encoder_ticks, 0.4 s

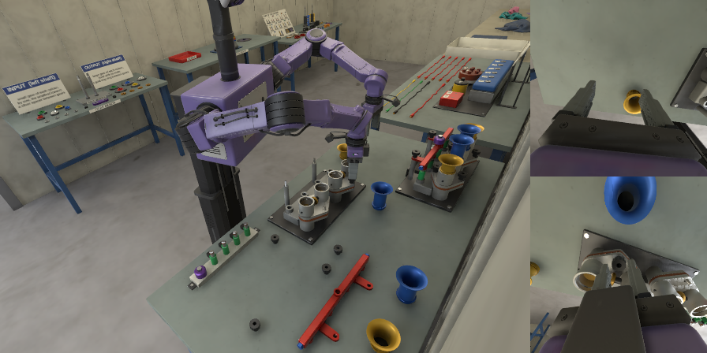R joints 110 0 59 84 -42 -75 77, 468 60 128, -1 0 -100, 26 -97 0, 33. L joints 135 67 30 107 78 83 -11, 468 380 141, 0 0 -100, -27 -96 0, 78. Torso joints 813. Base. Camera 634 -841 781, -41 70 -59, 89 44 -10
3300,2051,2717,3000,1566,1195,2928,33,3588,2809,2390,3262,2933,2987,1928,78,813,0,0,2048

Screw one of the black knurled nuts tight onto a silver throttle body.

3202,2100,2829,3002,1470,1085,2321,33,3588,2809,2389,3262,2933,2987,1927,78,813,0,0,2048
